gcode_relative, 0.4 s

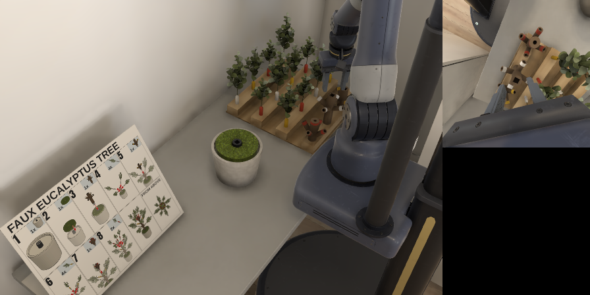R 263 -242 186, -1 0 -100, 71 70 0, 46. Base. Camera -218 965 1173, 43 -56 -71, -80 -60 -1

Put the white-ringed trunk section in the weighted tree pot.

G91 G1 X0.1 Y0.0 Z-7.9
